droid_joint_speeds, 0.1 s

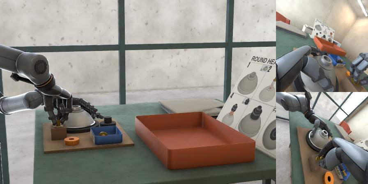R joints 65 102 -76 134 97 -33 -7, 481 -232 72, 1 1 -100, 63 78 1, 7, tips 16 35 123, 24 58 124, 6 58 124, -13 41 66. L joints 12 19 -44 110 8 -31 86, 537 -104 51, 11 -91 -40, -99 -8 -9, 96, tips 21 16 121, 31 -120 117, 6 -109 123, -22 -144 97. Torso joints 558. Base. Camera 590 -1480 388, 13 98 -18, 99 -13 -1

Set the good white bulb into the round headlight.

[0.00, 0.00, 0.00, 0.00, 0.00, 0.00, 0.00, 1.00, -0.002, -0.026, 0.015, 0.000, 0.000, 0.000, 0.000, 0.000, 0.000, 0.000, 0.001, -0.011, 0.00, 0.00, 0.00, 0.00, 0.00, 0.00, 0.00, 0.00, 0.000, 0.000, 0.000, 0.000, 0.000, 0.000, 0.000, 0.000, 0.000, 0.000, 0.000, 0.000, 0.000, 0.000, 0.000, 0.00]
